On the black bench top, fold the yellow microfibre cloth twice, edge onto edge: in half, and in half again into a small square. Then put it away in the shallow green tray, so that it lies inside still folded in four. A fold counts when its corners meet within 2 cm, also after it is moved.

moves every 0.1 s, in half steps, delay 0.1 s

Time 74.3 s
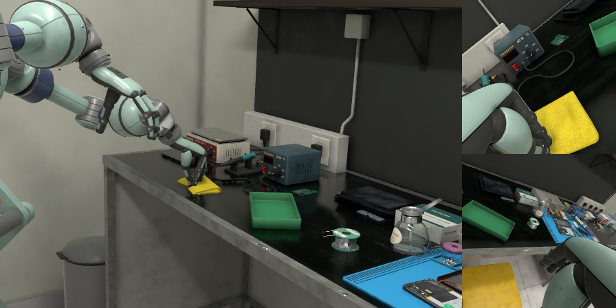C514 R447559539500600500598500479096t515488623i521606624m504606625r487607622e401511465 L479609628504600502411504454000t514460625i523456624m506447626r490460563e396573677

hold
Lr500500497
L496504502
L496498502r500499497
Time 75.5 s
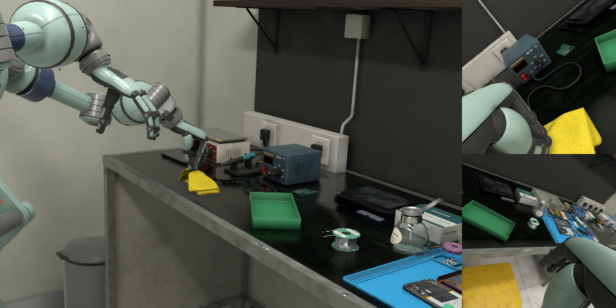C514 R447559539500600500598500479096t515488623i521606624m504606625r487607622e401511465 L478595627501600501412501453000t514460625i522456624m506447626r490457556e401568676

L488426496492496516500
L484428492489496520500e544470475
L477430486487494521500e541452485
L466442475486494523500e541450483
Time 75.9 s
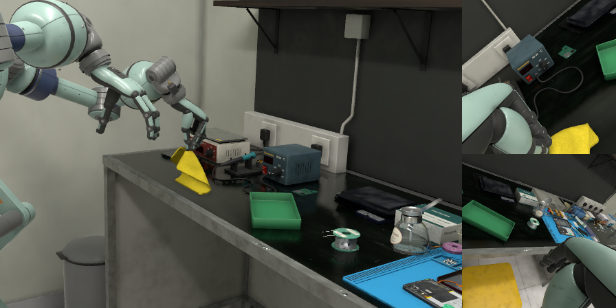C514 R448559539500600500598500479096t515488623i521606624m504606625r487607622e401511465 L475580626488599493414486451000t514460625i523456624m506447626r490457556e407560674

L452454463485494526500e534458484
L442466455485494526500e528456489
L435476449487494525500e523452493
L434488450488496518500e517462493
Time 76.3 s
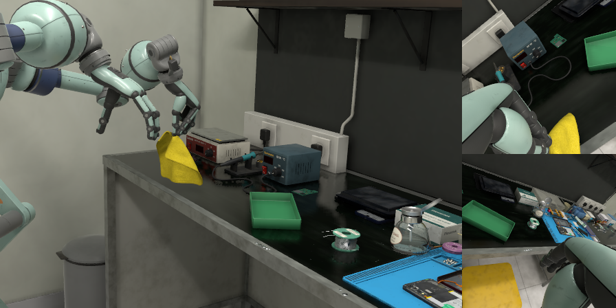C514 R448559539500600500598500479096t515488623i521606624m504606625r487607622e401511465 L465572617471594482420466450000t514460625i522456624m506447625r490457556e411549674

L435498453492498512500e511474495
L447504466e510480494
L462506477e507486497
L480504489
